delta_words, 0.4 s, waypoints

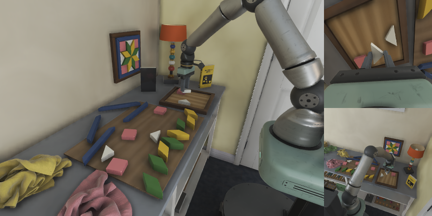R 138 369 957, 0 100 0, -59 0 -81, 33. Base. Camera 446, 1 46 89, 100 -3 0

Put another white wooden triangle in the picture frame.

R right 53 down 15 away 67 ccw 11 close 6 B500500500
